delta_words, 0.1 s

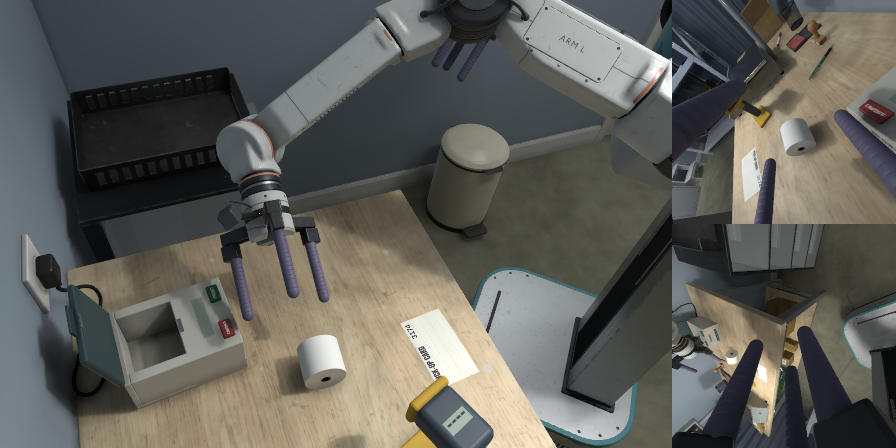R 250 615 935, -42 84 -34, 13 43 89, 49. L -36 669 426, 28 38 -88, -89 45 -9, 116. Camera 1694, 4 76 65, 100 -5 0

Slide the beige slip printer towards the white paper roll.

R right 0 tipaway 0 L left 28 up 8 near 4 tipaway 8 ccw 2 tipleft 3
